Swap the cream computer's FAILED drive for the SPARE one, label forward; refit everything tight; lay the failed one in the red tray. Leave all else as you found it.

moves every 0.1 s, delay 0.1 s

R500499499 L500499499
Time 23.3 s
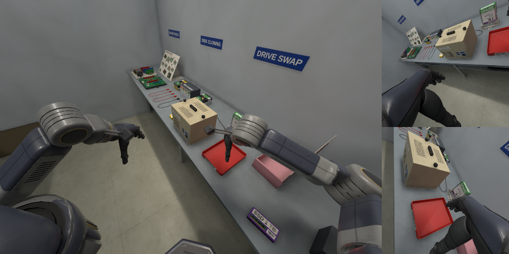C542 R537608336500600500519500598096t515488623i521606624m504606625r487607622l472604602e602582282 L445593325500600500481500402096t515512623i521394624m504394625r487393622l472396602e380584270 E511542

R500498499 L500498499
R501495499e500496500 L501495499e500495501
R501490499e500490499 L501490498e500490501
R501485498e500485499 L501485498e500486500
R500481498e500482499 L500481498e500482500
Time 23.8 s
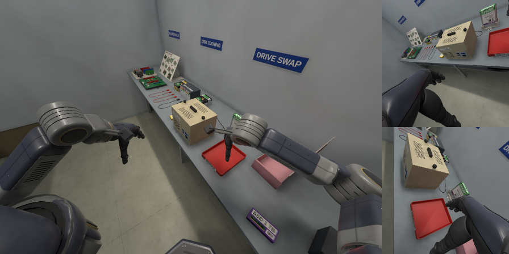C542 R537608336500600500519500598096t515488623i521606624m504606625r487607622l472604602e602583282 L445593324500600500481500402096t515512623i521394624m504394625r487393622l472396602e380585270 E511542

R500478499e500479500 L500477499e500478502
R500474499e499477501 L500473499e500475504
R501473499e499477501 L501473499e500475504
R501477499e500478500 L501477499e500477502
R501480498e500479500 L501480499e500480501
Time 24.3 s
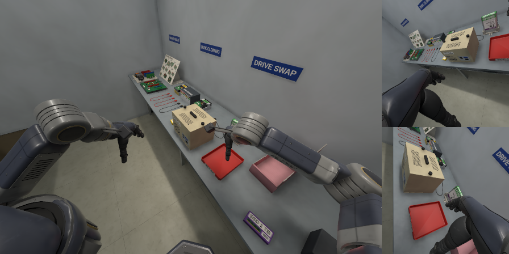C542 R537606336500600500519500598096t515488623i521606624m504606625r487607622l472604602e601583282 L445591325500600500481500402096t515512623i521394624m504394625r487393622l472396602e380584271 E511542

R501481498e500481500 L501481498e500481500
R500480499e500481500 L501480498e500481501
R500480499e500481500 L500480499e500481501
R500481499e500481500 L500481499e500481501
R501481499e500482500 L500481499e500482501
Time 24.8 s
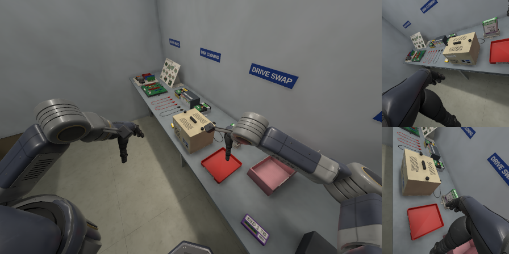C542 R537606336500600500519500598096t515488623i521606624m504606625r487607622l472604602e601582282 L445591325500600500481500402096t515512623i521394624m504394625r487393622l472396602e380584271 E511542

R501481499e500483500 L501481498e501482501
R501481499e500482499 L501481498e501481500
R500480498e500480499 L501480499e500480500
R500479498e500479500 L500478499e500479501
R501479498e500479500 L500478498e500479502
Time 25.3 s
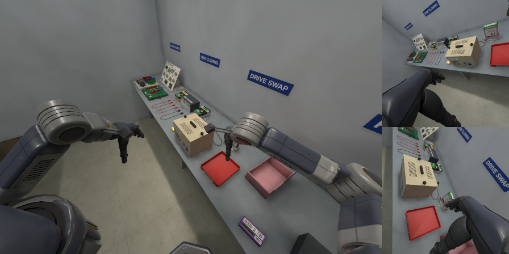C542 R537607336500600500519500598096t515488623i521606624m504606625r487607622l472604602e601583282 L445592325500600500481500402096t515512623i521394624m504394625r487393622l472396602e380585271 E511542

R501480499e500481500 L501480498e500481501
R501480499e500481500 L501481499e501481501
R500479499e500480500 L501480499e500480501
R500479498e500480500 L501479499e500479501
R501480498e500480500 L500479498e500480500
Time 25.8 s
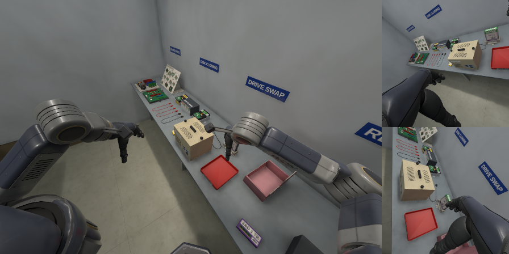C542 R537606336500600500519500598096t515488623i521606624m504606625r487607622l472604602e601582282 L445591324500600500481500402096t515512623i521394624m504394625r487393622l472396602e380584271 E511542

R501481499e500481500 L500480498e500481501
R501482499e500482500 L501481498e501482501
R500482499e500482499 L501482499e501482500
R500484498e501482498 L501485499e501484497
R501489498e501487499 L500489498e501488497
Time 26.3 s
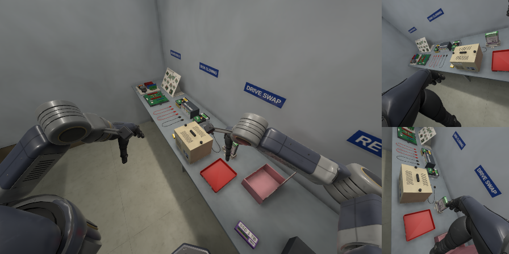C542 R537607336500600500519500598096t515488623i521606624m504606625r487607622l472604602e601583282 L445592324500600500481500402096t515512623i521394624m504394625r487393622l472396602e380585271 E511542

R501494498e499494500 L500493498
Re499498501
hold
hold
hold
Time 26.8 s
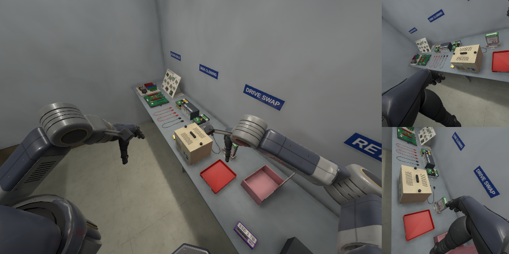C542 R537608336500600500519500598096t515488623i521606624m504606625r487607622l472604602e602582282 L445593325500600500481500402096t515512623i521394624m504394625r487393622l472396602e380585270 E511542

hold
B500501499
B502505497
R500499499 B505510493
B508516488
B510522484
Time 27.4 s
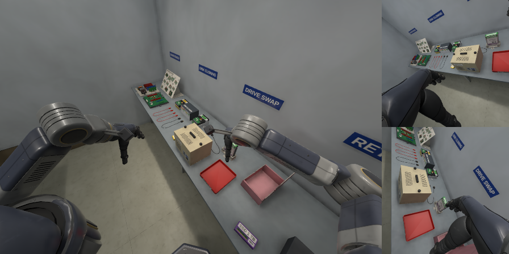C542 R537608336500600500519500598096t515488623i521606624m504606625r487607622l472604602e601582283 L445593325500600500481500402096t515512623i521394624m504394625r487393622l472396602e379585271 E511542

B512527480
B515532477
B517537473
B520541470
B522545466
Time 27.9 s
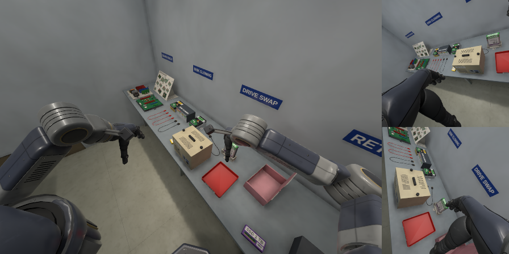C542 R537608336500600500519500598096t515488623i521606624m504606625r487607622l472604602e601582282 L445593325500600500481500402096t515512623i521394624m504394625r487393622l472396602e380584271 E511542

B524549464
B525552461
B527555459
B528558457
B529560456
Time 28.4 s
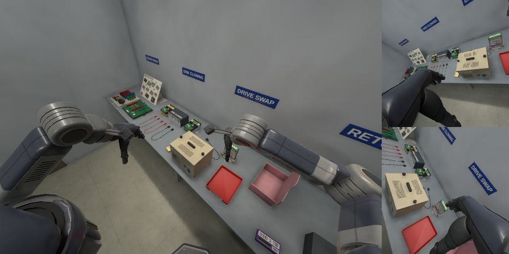C542 R537608336500600500519500598096t515488623i521606624m504606625r487607622l472604602e601582282 L445593325500600500481500402096t515512623i521394624m504394625r487393622l472396602e380584271 E511542

B530561455
B530562454
B531562453
B531562453
B531562454
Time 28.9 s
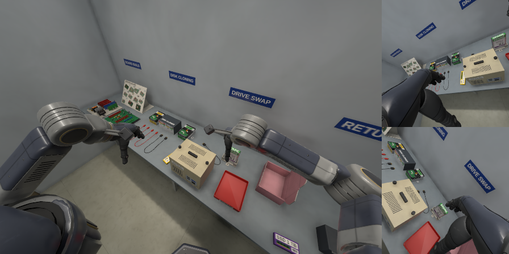C542 R537608336500600500519500598096t515488623i521606624m504606625r487607622l472604602e602582282 L445593325500600500481500402096t515512623i521394624m504394625r487393622l472396602e381584271 E511542

B530561455
B529560456
B528558457
B527555459
B525552461
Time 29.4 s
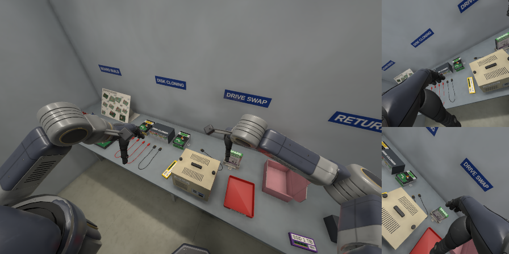C542 R537608336500600500519500598096t515488623i521606624m504606625r487607622l472604602e602582282 L445593325500600500481500402096t515512623i521394624m504394625r487393622l472396602e381584270 E511542

B523549464
B522545467
B520541470
B517537473
B515532476
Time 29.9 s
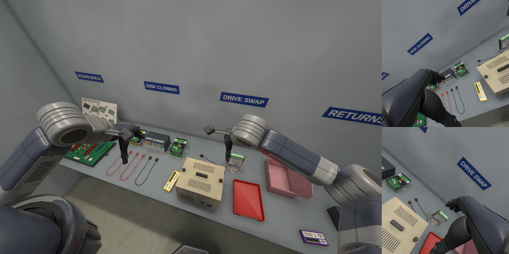C542 R538608336500600500519500598096t515488623i521606624m504606625r487607622l472604602e602582281 L445593324500600500481500402096t515512623i521394624m504394625r487393622l472396602e381584270 E511542

B513527480
B510522484
B507516488
B505511492
hold
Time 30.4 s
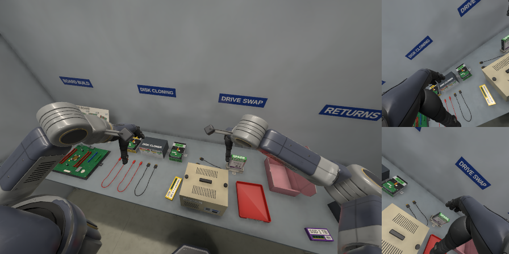C542 R538608336500600500519500598096t515488623i521606624m504606625r487607622l472604602e603582281 L445593324500600500481500402096t515512623i521394624m504394625r487393622l472396602e381584270 E511542

hold
hold
hold
hold
hold
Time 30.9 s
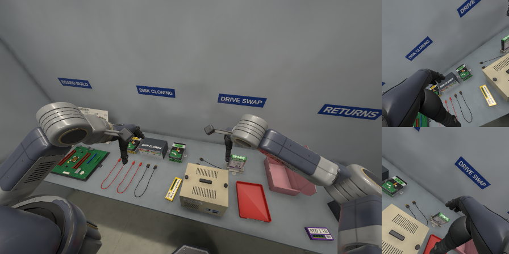C542 R537608336500600500519500598096t515488623i521606624m504606625r487607622l472604602e601582282 L445593324500600500481500402096t515512623i521394624m504394625r487393622l472396602e380584271 E511542

hold
Lr500504501
Li501500500m501500500r500524499l501512505
Li502500500m502500500r501558481l504543504
Lr502561455l507563481
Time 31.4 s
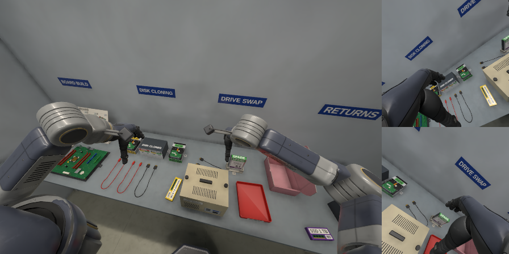C542 R537608336500600500519500598096t515488623i521606624m504606625r487607622l472604602e602582282 L445593324500600500481500402096t515512623i521394624m504394625r488400622l472398603e380584270 E511542

Li502500500r503540449l506551455
Ll503524457
Ll500502476
Ll500500494
Lr500500496l500500496
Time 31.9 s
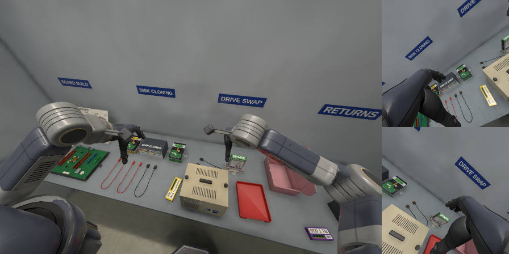C542 R537608336500600500519500598096t515488623i521606624m504606625r487607622l472604602e602582282 L445593324500600500481500402096t515512623i524395624m506394625r490460570l478461564e380584270 E511542

Rr500497501
Ri501500500m501500500r500476499l501488505 Lr500500498l501500498
Ri502500500m502500500r501442481l505457504 Ll501500499
Rr502439455l507437481
Ri502500500r502460450l506449455 Lr500499500
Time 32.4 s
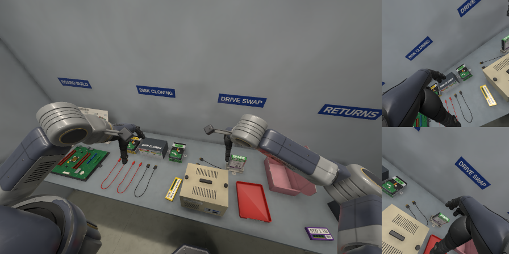C542 R537608336500600500519500598096t515488623i522605624m505606625r487580620l473589608e602582282 L445593324500600500481500402096t515512623i524395624m506394625r490460566l479461560e380584270 E511542

Rr502487466l502476457
Rl500497475
Rl500500494
Rr500501495l501501496 E496502
Rl501501497 E477511
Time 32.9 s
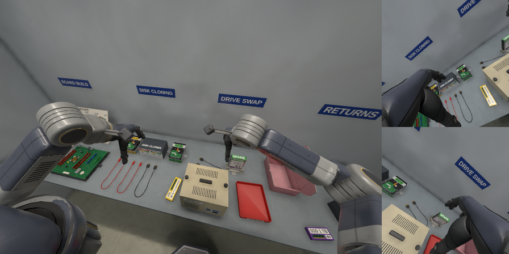C542 R537608336500600500519500598096t515488623i524605624m506606625r490539571l478538563e602582282 L445593324500600500481500402096t515512623i524395624m506394625r490460566l479461560e380584270 E511542

Rr500500498l501500498 E449525
Rr500500499l500500499 E427536
E424537
E445527
hold
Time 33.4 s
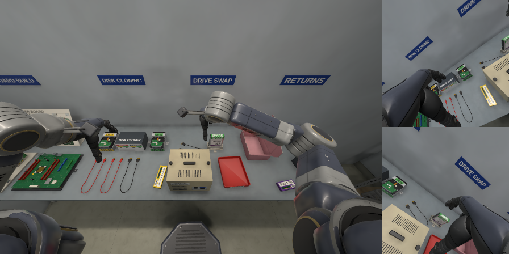C549 R508605344500600500493500600096t515488623i524605624m506606625r490540567l479539560e584579308 L422590309500600500507500400096t515512623i524395624m506394625r490460566l479461560e373582240 E496549

hold
hold
hold
hold
hold
R503510497t500502501i500496501m500498500 L505506501500508500500t500498501i500504501m500502500
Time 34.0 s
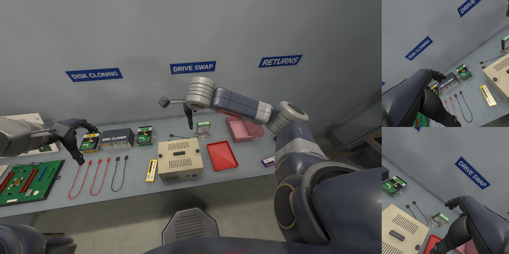C552 R496604345500600500483500599096t515488623i524605624m506606625r490540566l479539559e576578317 L414589302500600500517500401096t515512623i524395624m506394625r490460566l479461560e373581228 E490552

R505520496t500510501i500486501m500489500 L509514504500517500500t500489501i500514501m500511500
R506528496t500511501i500486501m500488500 L512519506500522500500t500489501i500514501m500512500
R507533496t500514501i500489500m500488500e511517488 L513521507501525500500t500487501i500511500m500512500
R508538495t500512500i500490500m500488500e512518486 L515524509501529500500t500488500i500510500m500512500
R509541494t500513500i500489500m500488500e512520484 L516526509500532500500t500487500i500511500m500512500
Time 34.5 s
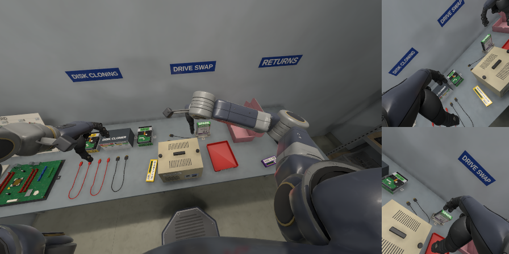C552 R498616344500600500483500599078t515499624i524591626m506595625r490540566l479539559e579585313 L418597304500600500486500401078t515501624i524409626m506406625r490460566l479461560e377590226 E490552

R509544494t500512500i500489500m501488500e512521482 L517529510500535500500t500488500i500511500m500512500
R509545494t500512500i500489500m501488500e511520481 L517530511501537500500t500489500i500511500m500512500
R509545494t500510500i500489500m500488500e510519481 L518532511501538500500t500490500i500511500m500512500
R509543493t500509500i500494500m500493500e509517482 L519533511501539500500t500491500i500506500m500507500
R509541494t500502500i500496500m500495500e508515483 L519534512501541500500t500498500i500504500m500505500
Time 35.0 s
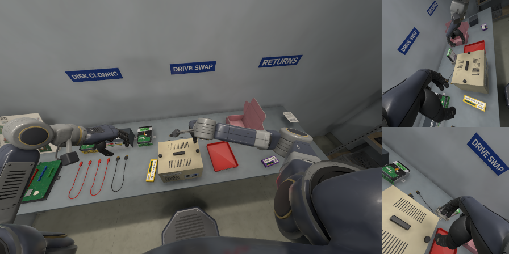C552 R503641341500600500483500599043t515517625i524574626m507576625r490540566l479539559e585596303 L427614311500600500427500431043t515483625i524426626m506424625r490460566l479461560e381599232 E490552

R509539494500502500500t500503500i500498500m500497500e505515484 L519535512501542501500t500497500i500502500m500503500
R508534494500510500500t500503499i500496499m500497499e496518486 L520535512501542501500t500497499i500503499m500502499
R507528495500519500500t501516496i499491498m500492497r500501498l500500498e487523488 L520534512500541500500t501483496i499509498m500508497r500500498l500499498
R506520495500527500500t500504499i500498499m500498499r500500499l501500500e478525490 L519534512500541500500t500495499i500502499m500502499r500500499l500499500
R506511496500533500500t501512498i499495499m500494499r500501498l500500499e471525493 L518533512501540500500t501487497i499506499m500507499r500500498l500499498
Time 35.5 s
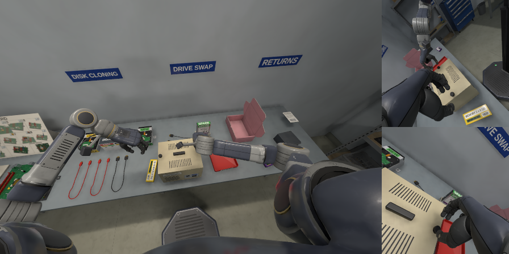C552 R507661338500600499498501600028t515525624i524567625m506569624r490540566l479539559e585606295 L438633318500600499400500503028t515475624i524432625m506431624r490460566l479461559e384598254 E490552

R504504497501537500500t499493502i500505501m500504502r500500501l500500501e465522497 L517532512501539500500t499507502i501495501m501496502r500500501l500500501
R502501497500540499500e460519500 L517531511501537500500
R501500498500541499500i501505501 L516529510501535500500
R501500498500540500500e461508505 L515527509500533500500
R501499498500536500500 L514524508500529500500
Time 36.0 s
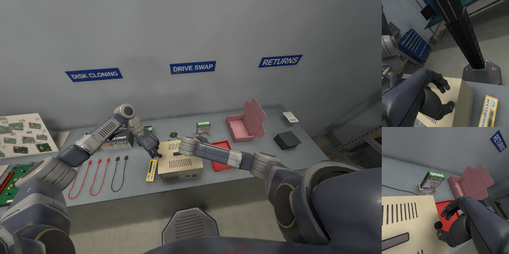C552 R508664337500600500564500577029t515525624i523569625m506570625r490540566l478539559e566618292 L447651325500600500428500569029t515475624i524431625m507430625r490460566l479461559e398595278 E490552

R500499499500532500500e476490518 L513521507501525500500
R500500499500528500500e487471536 L511518506501522500500
R501498500501525500500e492466538 L509515505501520500500
R502498500501516500500e494478523 L506510503500513500500
R501499499500506500500
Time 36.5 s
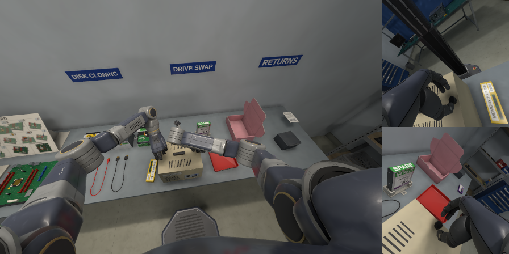C552 R508664337500600500596500528031t515524624i524569625m506570625r490540566l478539559e555610304 L454663329500600500467500594030t515476624i524430625m507430625r490460566l479461560e414593292 E490552

hold
hold
hold
hold
hold
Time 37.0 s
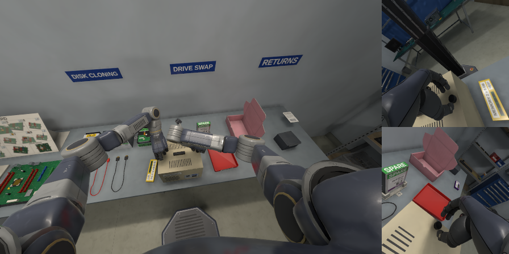C552 R509664337500600500597500523031t515524624i524569625m506570625r490540566l478539559e554608306 L454664329500600500471500596030t515476624i524430625m507430625r490460566l479461560e416593293 E490552

L501499498
R500499499
hold
hold
hold
R501506499 L501506499
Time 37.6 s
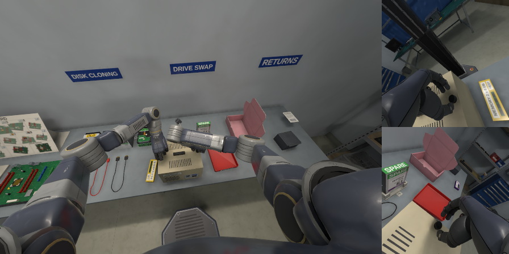C552 R508664337500600500597500523031t515524624i524569625m506570625r490540566l478539559e554608306 L454664329500600500471500596030t515476624i524430625m507430625r490460566l479461560e416593292 E490552

R501512498 L501512498
R501514498 L501513498
R501512498 L500512498501500500500
R501507498 L500507498
hold
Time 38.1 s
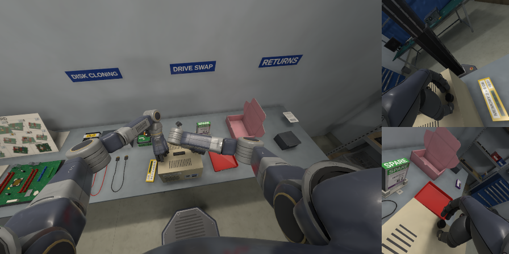C552 R509670336500600500597500523031t515524624i524569625m506570625r490540566l478539559e554609304 L454670329500600500471500596030t515476624i524430625m507430625r490460566l479461560e418595292 E490552

R500500499 L500500499
Rt500505500i500496500m500496500 Lt500495500i500504500m500504500
Rt500509500i500492500m500492500 Lt500490500i500511500m500511500
Rt501508499i499497500m500496499r500500499 Lt501489498i499504499m499505499r500500499l500500499
Rt502517495i499492498m499492497r500500497l501500498 Lt502478493i498509497m499510496r500500497l500500497
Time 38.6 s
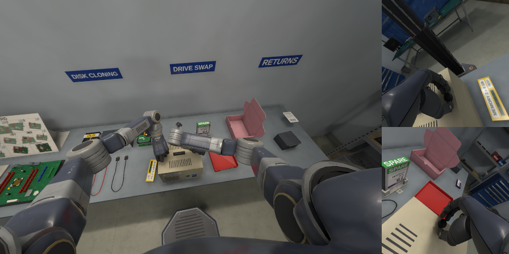C552 R509670337500600500597500523021t515529624i524565625m506565625r490540566l478539559e554610304 L454670329500600501471499596020t515472625i524437625m507436626r490460566l479461560e418595292 E490552

Rt503526490i498488496m499489495 Lt503472489i498510496m499510495l501500497
R501499499500500500500t503526490i498487496m499488496r500500497l501501497 Lr500500497
Rm500492497r500500497 Li499510497r500500497l501499498
Rt504524490i498488496r500500497l501500498 Lt503475490l500500498
Rr500500497l500500498 Lr500500497l500500498
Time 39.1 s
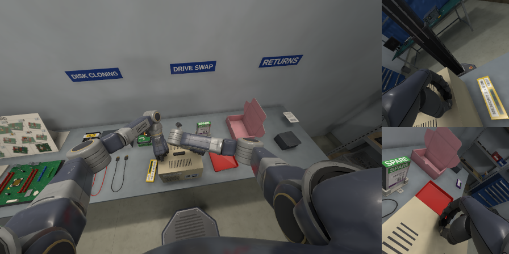C552 R508670336500600500597500523011t514534623i523562625m506559623r490540562l479540556e554610304 L454670329500600501471499596012t515467623i523440624m506441623r491460562l479460556e418595292 E490552

Rr500500497l500500498 Lr499500497l500500498
Rl500500498 Lm500507497l500499498
Rr500501497l500501498 L502499496r500499497l500499498
Le504505499
Lr500499498l500499498e506511496
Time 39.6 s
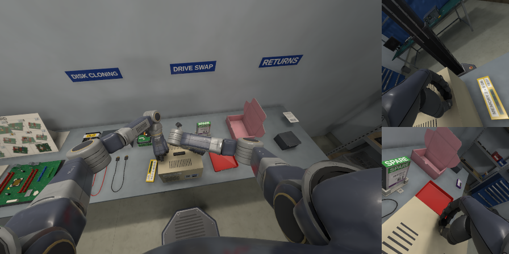C552 R508670336500600500597500523011t515534623i523562625m506559623r490541558l479540553e554610304 L454670329500600501471499596012t515467624i524440624m506441623r490459558l479459553e418595292 E490552

Rr499501499l500501498 Le508514494
Le509514494
Lr500499499e510514494
Rr500501499 Le511513495
Le512512495
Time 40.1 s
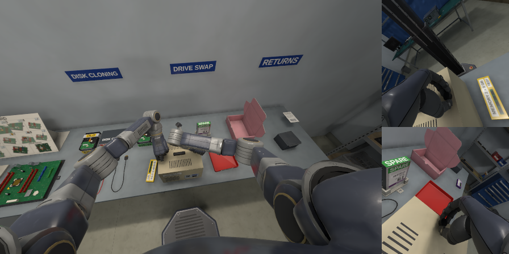C552 R509670336500600500597500523011t515534623i523562625m506559623r490542557l478542551e554610304 L454670329500600501471499596012t515467624i524440624m506441623r490458556l478458551e421602288 E490552

R502499500500491500500 L502499496500491500500e507513492
R501499501500468500500e520491505 L501499497500469500500
R501498502501449500500 L500500497500450500500
R500498501501442500500e543478508 L501500497499442500500
R500498501501440500500e546468509 L501499497499440500500t506475490r499499500
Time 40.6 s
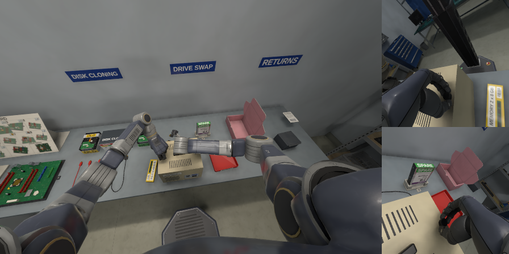C552 R508670337500600500572500570011t514534623i523562625m506559623r490542556l478542551e562607305 L454670330499600501426499568012t513467623i524440624m506440623r490458556l478458551e420611279 E490552

R500499501500440500500e547461508 L502499498500440499500
R500499501500440500500e544454507 L502500497500440499500e519534442
R500499501500440501500 L502500497500440499500
R500499500500441501500 L502500497500441500500
R500499500500443501500 L502499497500444500500t508475490m499509496
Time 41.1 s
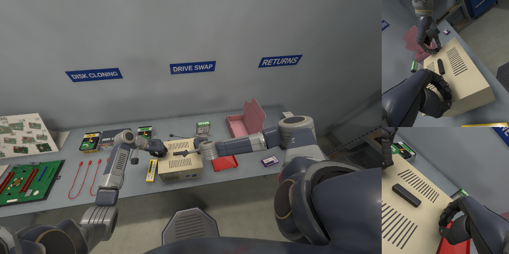C552 R509670337500600500469500595011t514534623i523562625m506559623r490542556l478542551e585585309 L453670330500600500407500463012t512467623i524440624m506440623r490457556l478458551e424629250 E490552

R499499499500446500500 L502499498500446500500
R499499499500449500500 L502500498500449500500
R499499499500451501500 L502500497500451500500
R499499499500454501500e465472517 L502499497500454500500
R499498499500457500500e471488512 L503499498500457500500
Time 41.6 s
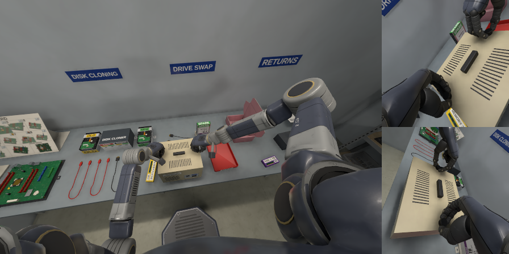C552 R509670338500600501404499527011t515534623i523562625m506559623r490542556l478542551e581559318 L453670329499600500479499402011t514466623i524439624m505440624r490457556l478458551e443633229 E490552

R499498498499459500500e480503508 L503500498500459500500i498511496
R499498498499459500500e487514505 L503500498501459500500e495498504
R499499498500459500500e490523503 L503500498501458500500e482500526
R499499498500458500500e488527502 L503500498500449500500
R499498498500454500500i498486495r500501500e482532502 L501500498501445501500
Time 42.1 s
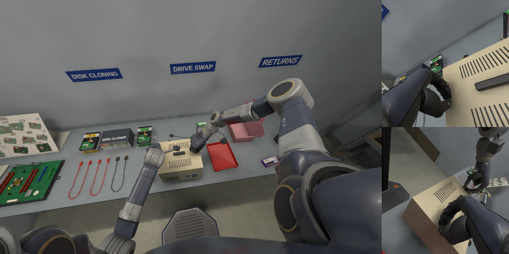C552 R509670338499600501413500450011t515534623i523562625m506559623r490542556l478542551e571561322 L454670329501600499550499413011t514465623i524439624m505439624r490457556l478458551e441633231 E490552

R500499498500450500500e474535502 L501500499500446501500
R501499498500446499500 L501500499500444500500
R501499498500444499500t503521492i499488496 L500499500500443500500t505479492m500508496
R501499498500459499500t502510497i499494498m500497499 L501499499499459500500t502490497i499505498m500504498
R501499498500483499500t500499500i500501500m501500500 L501499499499481500500t499500500i500499500m500499500
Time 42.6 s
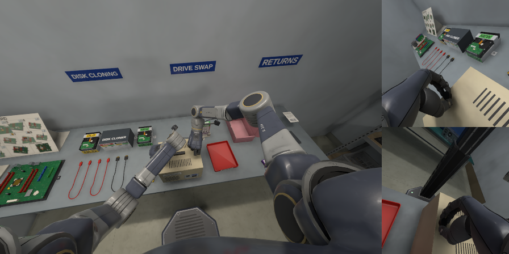C552 R508670337499600500492500400011t515535623i524562625m506559623r490543556l478542551e553574323 L454670329500600501600500497011t515466623i524439624m506440623r490457556l478458551e438627261 E490552

Rt500498500i499502500m500502500 Lt500501500i500498500m500498500
Rt500497500i500503500m500503500 L501499498t500502499i500497500m500497500
R502499499 Lt501502499
Rm500502500 L500499499500501500500t500502500
R501499499500518500500t500499500i500499500 L500500499500518500500i500499500m500501500
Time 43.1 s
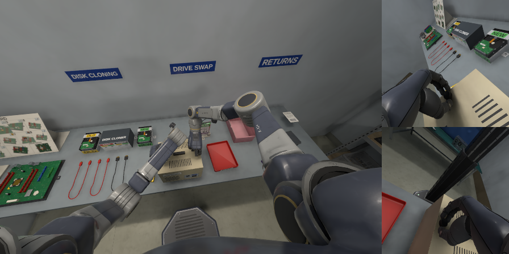C552 R508670338500600500500500400018t515531623i523566625m506563624r490543556l478542551e549573324 L454670329500600500600500506018t515469623i524435624m506437623r490457556l478458551e440626265 E490552

R501500498500542500500 L499501499500542500500m500501500
R501499498500555500500 L500500498500554500500t500502501i500501501m500499501r500501502l500501501
R501499498500558501500 L502500496500557500500
R500499498500554501500 L502500497501553500500t500503500l500500501
R500499499500547501500m500499499 L501500498501547499500t500501500i500501500r500500502l501500502
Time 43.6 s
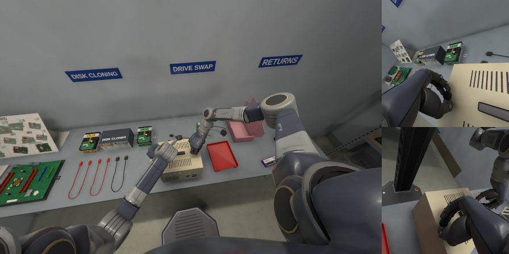C552 R509670337500600500426500433019t515530623i523565625m506564624r490543556l478542551e569572321 L454670329500600499571499430021t515471624i524435625m506436624r490458558l478459552e435632245 E490552

R500499499500543500500 L500500500501544499500
R499499499500542500500 L500500500501542500500i500502499
R500499499501541500500m500499500 L500500500501541500500m500501499
R500499499501540501500t500499500 L499499499501540500500
R499499499500535501500m500500501r500499502l500499501 L499499499501536500500i500499500m500502499
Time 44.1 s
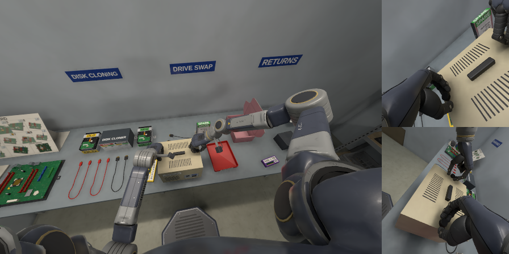C552 R509670337500600500400500508018t515530623i523565625m506563623r490543556l478542551e584565315 L454670329500600499499499400021t515472624i524436625m505435624r490458559l478459554e444633227 E490552

R498499499500530500500t500499500 L499499499501531500500
R498499499501528500500t500499500 L499500499500528500500m500501500
R499499500501527500500l500500501e484492507 L498500499500527500500m500499501l500501501e492501510
R499499500501535500500t500499501i500501500m500502501r500500503l500500502e492506504 L499500499500536500500e476498524
R499500499500548500500t500499501l501499505e501527499 L502500499500549500500r500500502l500500502
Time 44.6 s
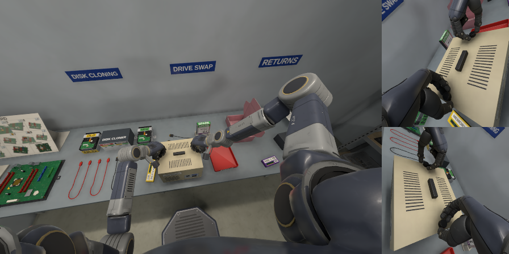C552 R508670338499600500421499562020t515529623i523565625m506563624r490542558l478541552e577556319 L454670329500600500444500417021t515472624i524435625m505436624r490458560l478460554e441633232 E490552

R500501498500556499500r500500503 L497500498500556500500i500499500m501499500l500500502
R501501498499558499500i500501500m500501500l501499504 L499500499500559499500t500501500m501499500
R499500499500559500500t500499500m500501500r500500502e486557493 L498500500500559500500m501499500r500500502l500500502
R499499500500559499500l500500502 L498499500500559500500i500499501r500500502
R500499499500559499500r500500502l500500502e467549492 L500499499500559500500r500500502
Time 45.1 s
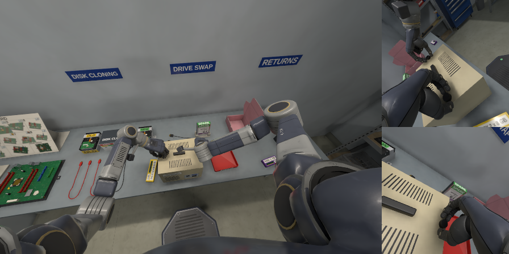C552 R508670337499600499516501599023t515528624i523566625m506566625r490542562l479539557e574578318 L454670329500600501401499510023t515473624i524435625m507434625r490458562l478460557e421625257 E490552

R500500499501559500500t500501500r500498504e461535495 L500499499500559500500i500499501m500500501r500502503l501501503
R500500500501559500500t500505500i500496500m500496500r500498503e461526496 L500499499500558500500t500496500i500505500m500504500l501501502
R500500500500559500500e464521494 L500500499500558500500r500501502
R500500499500543499500t500504500i500496500 L500499499500543500500i500506500m500505500
R500500498500519499500t500504500i500496500m500496500 L501499499500519500500t500501500i500501500m500499500
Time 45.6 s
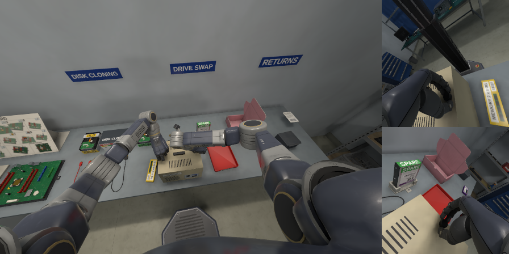C552 R508670337500600500595500531017t515531624i523563625m506563625r490540566l478539559e556596314 L454670329500600500463500593017t515470624i524438625m507438625r490460566l478461559e422608284 E490552

Rt501501500i500501500m500501500 Lt500493498i499504499m499503499r500500499
Rt502511496i499496498m500496498r500500499l500500499 Lt501483495i498508497m499507497r500500497l501500497
Rt502521492i499491497m500491496r500500497l501500497 Lt501486496i499507498m499506498
R501499500500484500500t502523491i498488496m500489495 L500500499500484500500t501490497i499505498m500503499r500500497
R501498500500460500500t502519493i499490497m500491497r500500497e521486507 L501500498500460500500t502490497i499506498m500503499r500500497l501499497
